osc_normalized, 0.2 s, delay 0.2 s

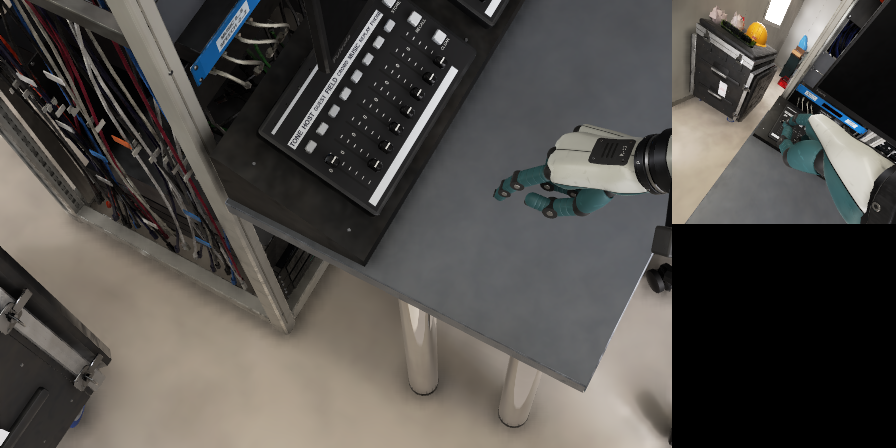R 467 -316 1020, 17 14 -97, 98 5 18, 0, tips 33 78 94, 29 110 121, 5 41 64, -10 38 59, -22 37 55. Camera 358 150 2033, 28 -30 -91, -86 -50 -10

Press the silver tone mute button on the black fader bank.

[0.054, -0.025, -0.056, 0.003, -0.031, -0.008, 1.00, 0.000, 0.000, 0.000, 0.000, 0.000, 0.000, 0.000, 0.000, 0.000, 0.000, 0.000, 0.000, 0.000, 0.000, 0.000]
